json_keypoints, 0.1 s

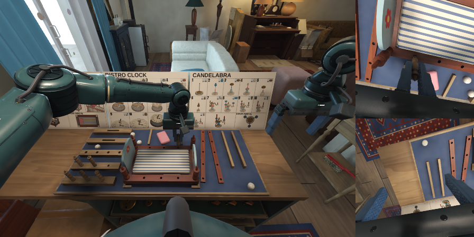R 401 -331 265, 0 -1 -100, 2 100 -1, 110. L 495 -2 119, 0 0 -100, 0 100 0, 13. Base. Head 0 41. Camera 113 0 562, 75 0 -66, 0 -100 0
{"right": {"points": [401.2, -330.2, 385.0, 399.5, -395.9, 265.3, 402.0, -265.9, 264.6]}, "left": {"points": [494.5, -2.2, 239.1, 494.7, 13.9, 119.0, 494.6, -18.7, 119.1]}, "base": [0.0, 0.0, 0.000], "head": [-0.001, 0.721]}

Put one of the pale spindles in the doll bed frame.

{"left": {"points": [494.5, -2.3, 234.1, 494.7, 7.6, 114.0, 494.7, -12.4, 114.1]}, "base": [-0.2, 0.1, 0.000], "head": [-0.003, 0.719]}
